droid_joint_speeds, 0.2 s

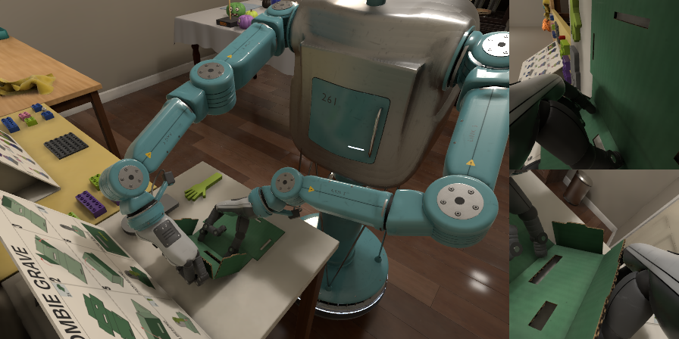R joints 89 -1 -98 16 -48 69 95, 634 -56 797, 0 -1 -100, -1 100 -1, 28, tips 16 17 106, 16 77 107, 6 44 75. L joints 73 16 -96 95 11 -41 5, 543 -73 778, 73 1 -68, -1 100 0, 43, tips 18 -7 124, 15 -87 126, 6 -44 74. Torso joints 229. Base. Camera 805 279 1337, -59 -52 -62, -66 76 -1

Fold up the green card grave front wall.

[-0.03, -0.14, 0.02, -0.28, 0.02, 0.09, -0.12, 0.71, 0.000, 0.000, 0.000, 0.000, 0.000, 0.000, 0.000, 0.000, 0.000, 0.01, 0.04, -0.02, 0.09, 0.01, -0.04, -0.02, 0.55, -0.007, 0.002, 0.000, 0.000, 0.000, 0.000, 0.000, 0.000, 0.000, 0.000, 0.000, 0.000, 0.00]
